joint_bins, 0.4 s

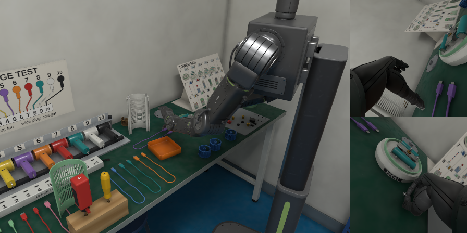R joints -10 29 -24 91 -13 -47 62, 391 -277 798, 0 -1 -100, 94 -35 0, 0, tips 14 32 90, 16 44 92, 6 37 56, -8 34 51, -18 34 46. L joints 22 -5 -41 45 -8 14 -1, 565 -94 886, 65 -27 -71, -40 68 -62, 81, tips 13 10 103, 18 -89 104, 3 -90 105, -11 -90 102, -24 -88 86. Torso joints 915. Base. Camera -105 964 1582, 43 -76 -48, -86 -51 2

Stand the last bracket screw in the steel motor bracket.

125 153 119 134 148 147 116 0 128 128 128 128 128 128 128 128 128 128 128 128 128 128 128 128 128 128 128 128 128 128 255 128 128 128 128 128 128 128 128 128 128 128 128 128 128 128 128 128 128 128
